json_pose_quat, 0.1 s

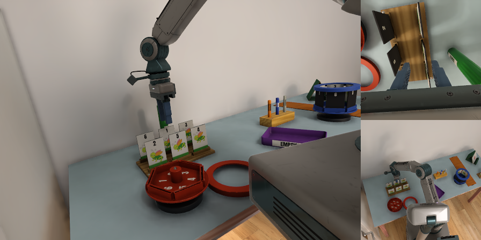R 546 294 138, 0 -1 -100, 98 21 -1, 41. Camera -104 379 311, 94 -20 -27, -24 -96 -12
{"arm": {"position": [0.546, 0.294, 0.138], "rotation": [0.001, 0.630, 0.776, -0.005], "gripper": 0.041}}

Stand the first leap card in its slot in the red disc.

{"arm": {"position": [0.555, 0.293, 0.104], "rotation": [0.006, 0.606, 0.796, -0.002]}}
